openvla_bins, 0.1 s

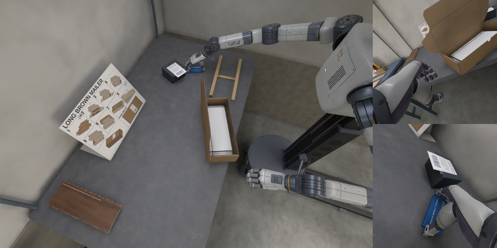R 62 -371 1339, -2 51 86, -100 4 -5, 96, tips 15 -12 123, 21 105 125, 4 104 125, -13 102 121, -28 102 104. L 313 232 861, -21 29 93, 95 29 13, 45, tips 15 -17 124, 21 -77 125, 4 -77 125, -13 -78 122, -27 -80 109. Base. Camera 982, 0 -50 -86

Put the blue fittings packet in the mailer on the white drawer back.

128 128 128 128 128 128 217 128 138 128 128 123 129 128 125 128 129 127 128 128 128 128 128 128 128 128 128 128 118 128 128 128 128 128 128 128 128 128 128 128 128 128 128 128 128 128 128
